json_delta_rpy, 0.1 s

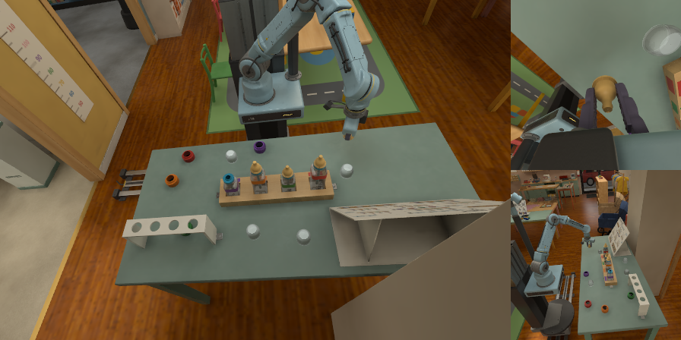R 470 335 100, 1 0 -100, 93 -37 1, 26. Base. Camera 1086 76 806, -56 -10 -82, 2 99 -13

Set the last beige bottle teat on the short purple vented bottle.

{"arm": {"position": {"x": 4.4, "y": -22.9, "z": 5.8}, "rotation": {"roll": 0.3, "pitch": -0.5, "yaw": -3.6}, "grip": 0.30}}
